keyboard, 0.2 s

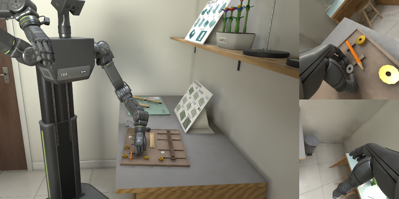R -358 127 816, 0 100 0, 75 0 -67, 81, tips 13 -10 103, 18 89 104, 3 90 105, -11 90 102, -24 88 86. L -45 651 1096, 0 100 0, -1 0 100, 17, tips 14 -19 91, 14 -60 91, 5 -37 63, -8 -34 55, -18 -33 50. Base. Camera 657, 1 30 95, 100 -3 0

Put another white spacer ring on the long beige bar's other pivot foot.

L> x4 thumb 1 -4 0 index 0 3 1
